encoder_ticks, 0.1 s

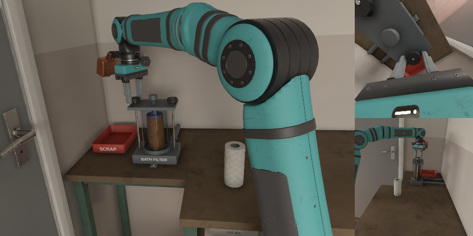R joints -1 12 78 0 90 -24, 778 19 228, 0 0 -100, -43 90 1, 43. Camera -50 324 469, 81 -47 -35, -51 -86 -4
2032,2182,2940,2050,3070,1776,43

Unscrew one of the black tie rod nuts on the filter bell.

2032,2181,2942,2052,3068,2191,43
